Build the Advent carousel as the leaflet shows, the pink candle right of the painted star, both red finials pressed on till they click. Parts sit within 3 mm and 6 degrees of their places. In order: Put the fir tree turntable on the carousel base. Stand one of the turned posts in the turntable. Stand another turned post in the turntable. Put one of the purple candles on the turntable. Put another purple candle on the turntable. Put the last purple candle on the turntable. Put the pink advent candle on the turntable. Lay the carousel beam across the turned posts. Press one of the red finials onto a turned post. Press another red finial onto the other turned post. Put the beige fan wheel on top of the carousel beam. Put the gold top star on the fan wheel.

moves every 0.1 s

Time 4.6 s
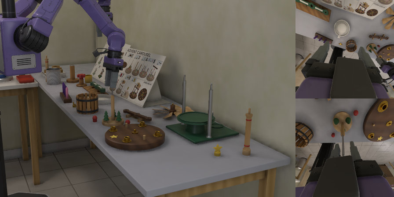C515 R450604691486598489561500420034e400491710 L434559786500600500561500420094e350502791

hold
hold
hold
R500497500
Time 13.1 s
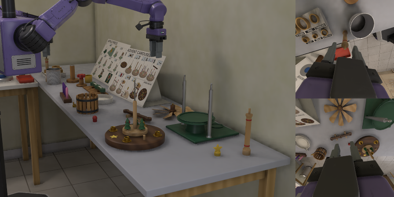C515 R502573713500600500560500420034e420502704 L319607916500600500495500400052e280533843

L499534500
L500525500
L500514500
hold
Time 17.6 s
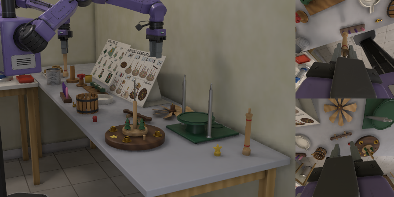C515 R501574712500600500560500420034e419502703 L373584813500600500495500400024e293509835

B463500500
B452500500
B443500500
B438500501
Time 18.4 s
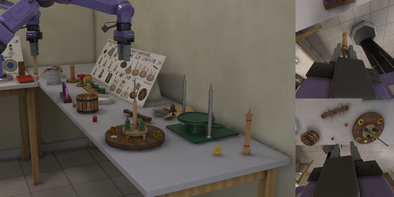C515 R464573684500600500560500420034e382502675 L335584785500600500496500400024e257509807

B451500500
B461500500
B473500500
B487500500
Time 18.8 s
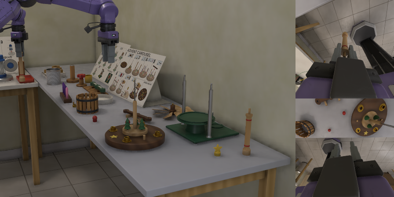C515 R450573674500600500560500420034e369502665 L321583774501600501496501400024e243509796

B497500497
B501500491
R502502501 B501500481
B500500472
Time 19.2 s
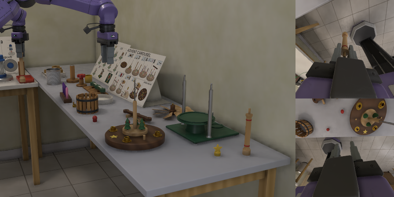C515 R450574670500600500558500418034e368502662 L324584774500600500493500400024e245510797

R498499496 L499499497 B500500463
B500500455
B500500447
R501501499 B500500441
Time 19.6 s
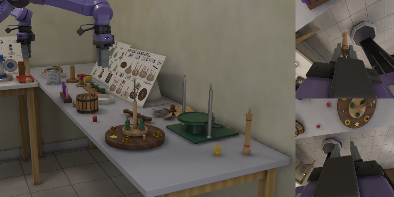C515 R447573646500600500547500412034e365502650 L335584765500600500481500402024e261509798

L501500500 B500500434
L500499499 B500500429
B500500424
L500499499 B500500421
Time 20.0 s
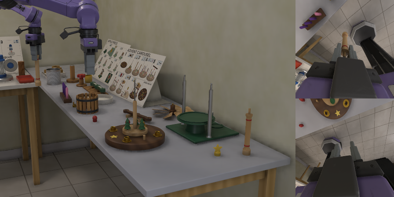C515 R440573615500600500531500405034e358502630 L350584752500600500464500407024e286509797

B500500417
B500500416
B500500415
R499500499 B500500415
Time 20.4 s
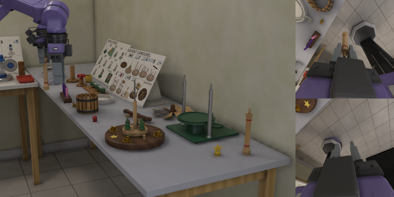C515 R417574571500600500504500400034e345502610 L368584727500600500440500420024e315509789

B500500416
B500500418
B500500421
B500500425
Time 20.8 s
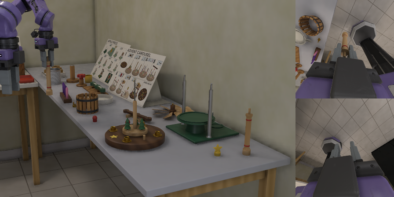C515 R392574541500600500483500401034e327502593 L377584704500600500424500435024e341509775

R500499501 B500500431
B500500437
B500500443
B500500450
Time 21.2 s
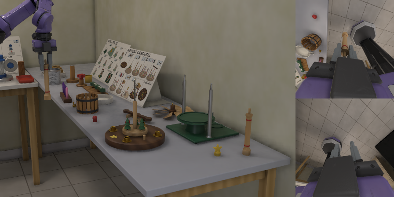C515 R360573518500600500462500407034e310502584 L381584680500600500412500452024e359509759

B500500458
R501500501 L500500501 B500500466
B500500475
L500500502 B500500484
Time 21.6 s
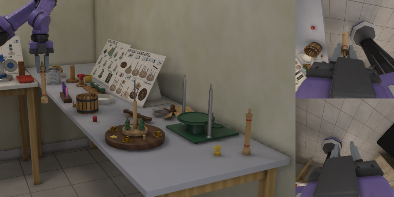C515 R343574509500600500453500412034e300502580 L380584668500600500408500462024e367509749

R502499501
B503500499
B510500501
B518500501
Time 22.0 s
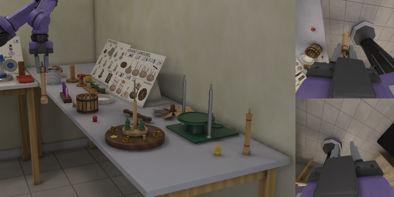C515 R342573508500600500452500413034e301502579 L381584667501600500407500463024e369509747

B526500501
B534500501
B541500500
B547500500
